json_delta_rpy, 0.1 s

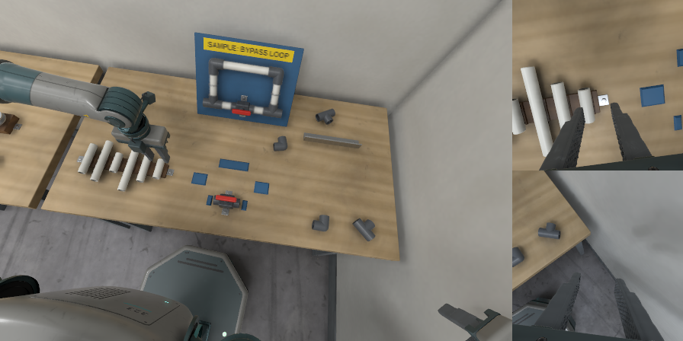R 215 -632 321, 19 -20 -96, -66 -75 3, 52. L 492 124 106, 0 0 -100, 7 -100 0, 40. Base. Camera 232 -206 819, 37 2 -93, 21 -98 6

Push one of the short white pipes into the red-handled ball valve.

{"right": {"position": {"x": 2.2, "y": -12.3, "z": -19.0}, "rotation": {"roll": 0.4, "pitch": -1.3, "yaw": -4.1}}, "left": {"position": {"x": -0.7, "y": 4.2, "z": -4.3}}}
